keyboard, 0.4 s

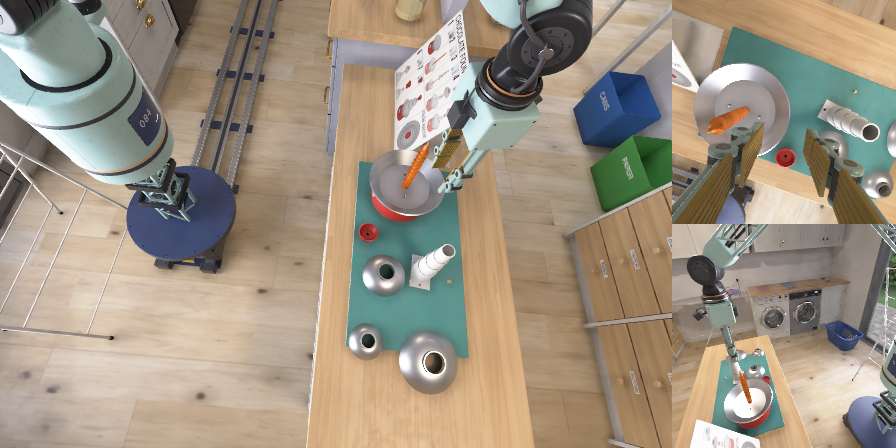R 289 575 379, 2 100 1, 14 1 -99, 54. Base. Camera 884, 7 92 39, 100 -8 0

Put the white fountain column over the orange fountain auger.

> d16 f40 s83 j1
